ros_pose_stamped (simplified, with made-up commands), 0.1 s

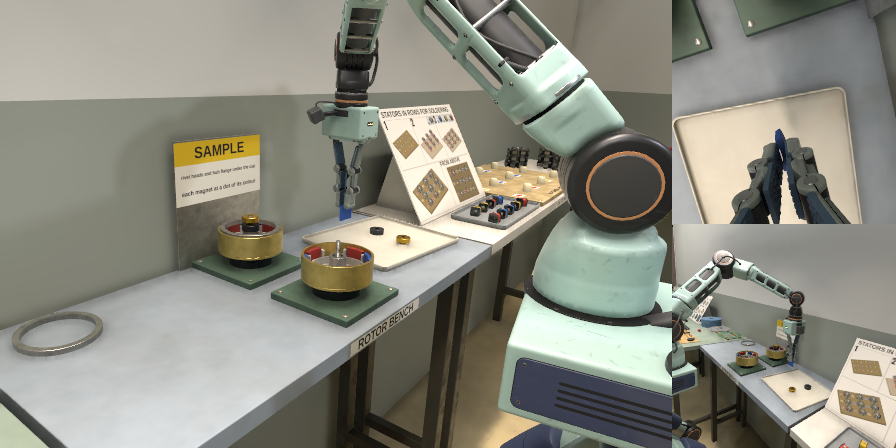R 480 -266 108, 1 -1 -100, 98 -21 1, 6. Base. Camera 61 640 358, 42 -86 -29, -89 -45 4
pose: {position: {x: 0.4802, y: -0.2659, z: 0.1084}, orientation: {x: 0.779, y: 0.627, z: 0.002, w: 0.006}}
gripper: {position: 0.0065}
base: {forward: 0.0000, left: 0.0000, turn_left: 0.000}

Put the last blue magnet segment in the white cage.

pose: {position: {x: 0.4580, y: -0.2050, z: 0.1264}, orientation: {x: 0.861, y: 0.509, z: 0.001, w: 0.000}}
gripper: {position: 0.0000}
base: {forward: 0.0000, left: -0.0002, turn_left: 0.000}
